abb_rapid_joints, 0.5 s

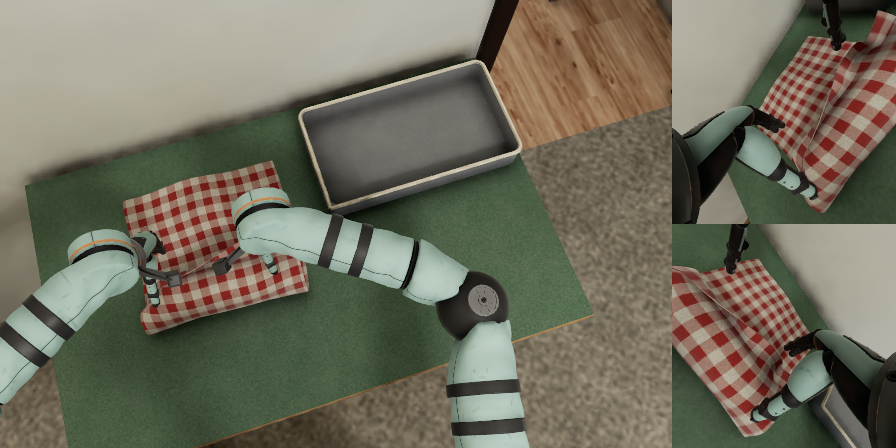R joints 101 41 -66 78 107 -101 80, 625 -63 94, -30 -5 -95, 94 15 -31, 81, tips 13 -10 103, 18 89 104, 3 90 105. L joints 112 51 -87 82 114 -83 71, 627 109 94, -30 5 -95, -94 15 30, 81, tips 13 11 103, 18 -86 105, 3 -90 105. Torso joints 133. Camera 304 -101 1041, 32 -8 -94, -28 -96 -1
T_ROB_R: MoveAbsJ [101.2,41.3,-66.3,78.0,106.9,-101.2,80.5], vmax, fine, tool0;
T_ROB_R: g_MoveTo 80.6;
T_ROB_R: Set_thumb [12.9,-10.2,102.9];
T_ROB_R: Set_index [18.0,88.9,104.3];
T_ROB_R: Set_middle [3.5,89.6,105.5];
T_ROB_L: MoveAbsJ [111.8,51.0,-87.0,82.0,113.9,-83.2,71.5], vmax, fine, tool0;
T_ROB_L: g_MoveTo 80.6;
T_ROB_L: Set_thumb [12.9,10.7,103.1];
T_ROB_L: Set_index [17.8,-85.8,105.3];
T_ROB_L: Set_middle [3.2,-89.6,105.1];
Set_torso [133.3];

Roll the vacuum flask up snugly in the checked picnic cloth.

T_ROB_R: MoveAbsJ [97.6,48.8,-66.8,100.5,87.8,-94.6,94.7], vmax, fine, tool0;
T_ROB_R: Set_thumb [13.0,-10.3,102.8];
T_ROB_R: Set_index [18.0,88.4,104.7];
T_ROB_R: Set_middle [3.6,89.4,105.7];
T_ROB_L: MoveAbsJ [111.6,59.6,-88.6,104.5,88.9,-74.2,90.3], vmax, fine, tool0;
T_ROB_L: Set_thumb [12.7,9.9,103.4];
T_ROB_L: Set_index [17.9,-89.0,104.2];
T_ROB_L: Set_middle [3.1,-89.7,105.7];
